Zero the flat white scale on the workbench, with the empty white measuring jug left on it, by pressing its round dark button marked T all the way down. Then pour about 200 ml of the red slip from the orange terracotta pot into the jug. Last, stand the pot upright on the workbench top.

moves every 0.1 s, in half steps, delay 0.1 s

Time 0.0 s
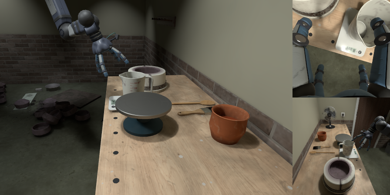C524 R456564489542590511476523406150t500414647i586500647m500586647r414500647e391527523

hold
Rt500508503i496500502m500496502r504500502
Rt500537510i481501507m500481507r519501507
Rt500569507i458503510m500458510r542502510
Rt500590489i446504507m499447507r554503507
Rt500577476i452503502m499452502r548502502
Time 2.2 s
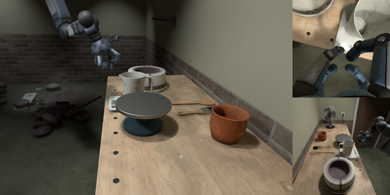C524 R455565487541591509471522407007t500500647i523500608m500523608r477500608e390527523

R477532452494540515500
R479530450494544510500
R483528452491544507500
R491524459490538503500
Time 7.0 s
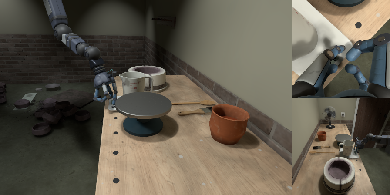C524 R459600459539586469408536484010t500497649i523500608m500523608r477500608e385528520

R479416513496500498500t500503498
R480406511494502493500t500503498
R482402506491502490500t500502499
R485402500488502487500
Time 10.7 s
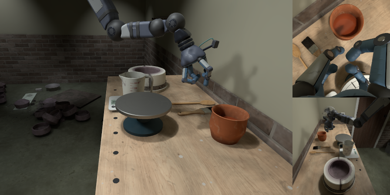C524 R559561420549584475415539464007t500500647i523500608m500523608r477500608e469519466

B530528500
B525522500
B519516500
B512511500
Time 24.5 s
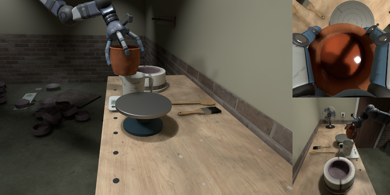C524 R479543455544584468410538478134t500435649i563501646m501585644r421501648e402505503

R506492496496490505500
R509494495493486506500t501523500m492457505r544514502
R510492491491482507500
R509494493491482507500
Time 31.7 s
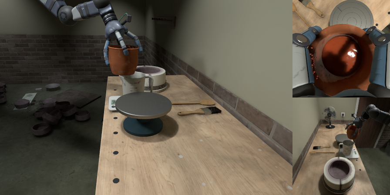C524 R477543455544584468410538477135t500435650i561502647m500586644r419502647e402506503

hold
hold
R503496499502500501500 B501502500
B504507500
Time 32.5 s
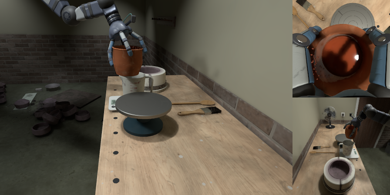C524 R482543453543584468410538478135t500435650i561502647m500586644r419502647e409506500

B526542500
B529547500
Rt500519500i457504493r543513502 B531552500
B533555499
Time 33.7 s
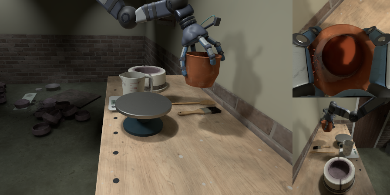C524 R554543422544584468410538478135t500435650i561502647m500586644r419502647e482506469

B524538500
B520532499
B515525499
B511518500
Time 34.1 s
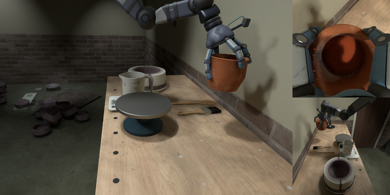C524 R576543413544584468410538478135t500435650i561502647m500586644r419502647e501506461

Ri458505494m491455505 B506511500
hold
hold
hold
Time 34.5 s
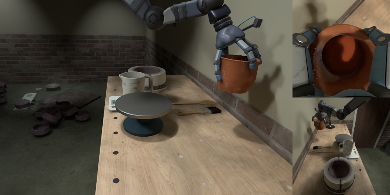C524 R582543411543584468410538478135t500435650i561502647m499586644r419502647e507506459

hold
hold
R501504498
R500516496500498500500
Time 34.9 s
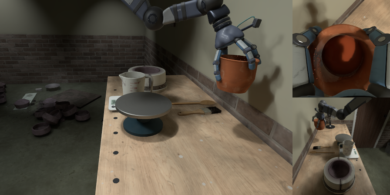C524 R582543411543584468410538478135t500435650i561502647m499586644r419502647e507506459

R499534493500494500500
R498548488500492500500
R498558488500492500500
R498562488500490500500
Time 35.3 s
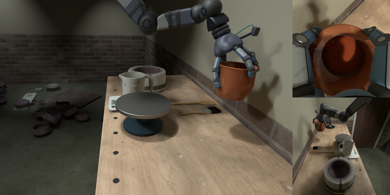C524 R582551409544584469411538475135t500435650i561502647m499586644r419502647e500512457

R498564488500490500500
R498564488500490500500
R498564488501490498500
R498564488501492498500
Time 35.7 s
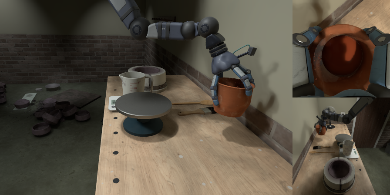C524 R581566407546584472412537469135t500435650i561502647m499586644r419502647e493516453

R497566490500494500500t499518500i459505494m492454505
R501564492500494500500
R500554494
R500544494
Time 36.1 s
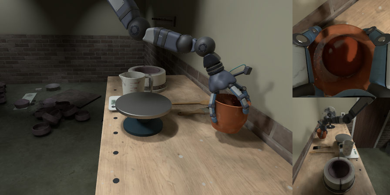C524 R581582405548584474415538464135t500435650i561502647m499586644r419502647e492516450

R501532496
R501518498
R501508498
R501504498
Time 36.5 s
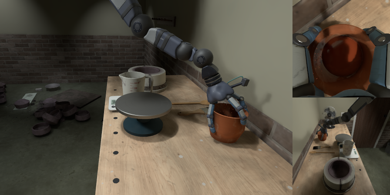C524 R581590405548584475415538464135t500435650i561502647m499586644r419502647e495513448

hold
hold
hold
R501504503t499513501i469503498m497466506r535506505
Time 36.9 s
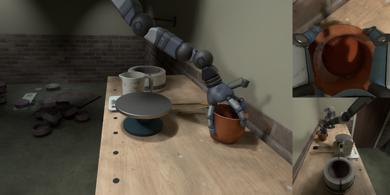C524 R581591404548584475415538464135t500435650i561502647m499586644r419502647e495512448

Rt500504501i489501501m498489504r511503503
Rt500499500i500500501m499500500r499500500
R500502504m499501500
Ri498500500r499501500
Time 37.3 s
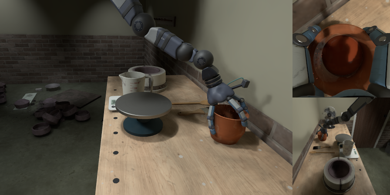C524 R581591404548584475415538464137t500433650i564502647m500587644r419501647e496512447

Rt500501500m499500501
Rt500498500i499500500m500501501r498501500
Rt500490499i505500500m500503500r494501498
Rt500484498i514499499m500504499r489500495
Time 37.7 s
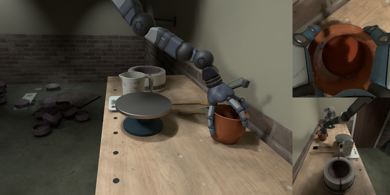C524 R581591404548584475415538464143t500431649i567502647m499591643r415501646e496512447

Rt500482496i523498497m500506497r486499492
R501502503t500484494i525498494m501508495r487499492
Rt500486493i517499493m501510492r490499493
Ri507500496m501508493r496500497
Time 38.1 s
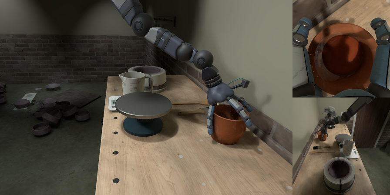C524 R581591404548584475415538464150t500412645i590500645m500598640r402501639e496512447

Rt500497497i501500498m500506495r500500499
Rt500500499m500500499r502500501
Rm500496503r502500502
Rm500495504r502500502
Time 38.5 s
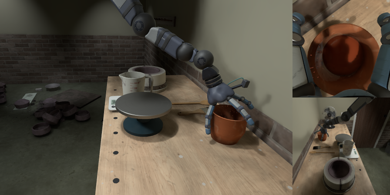C524 R581591404548584475415538464150t500404640i596500641m500605634r399500637e496512448

Rm500495504r503500502
Rm500496503r503500502
Rm500496502r503500502
hold
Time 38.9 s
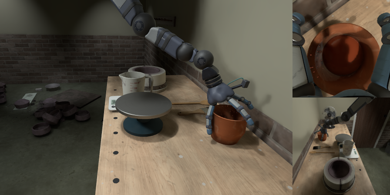C524 R581591404548584475415538464150t500404640i596500640m500600638r401500639e496512448

R500496500m500498501
R497490501
R495482502
R495472502m500499501
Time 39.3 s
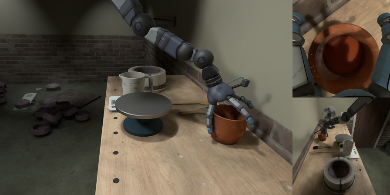C524 R581590404548584475415538464150t500404640i596500640m500597639r403500640e495513448

R494460504
R491450505
R486442507
R481434510
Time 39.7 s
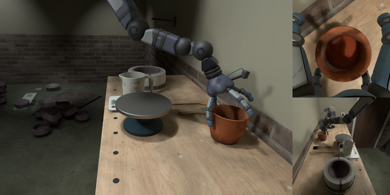C524 R579582405548584475415538464150t500404640i596500640m500597640r403500640e490517451

R473432513
R470436516
R472450515
R481466510
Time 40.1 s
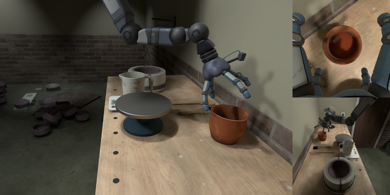C524 R574569408548584475415538464150t500404640i596500640m500596640r403500640e484522454

R490484503
hold
R500500500
hold
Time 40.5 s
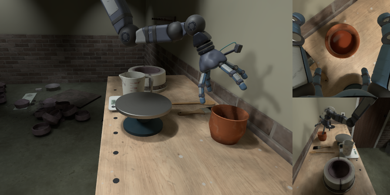C524 R571563409548584475415538464150t500404640i596500640m500596640r403500640e482523455

hold
hold
hold
hold
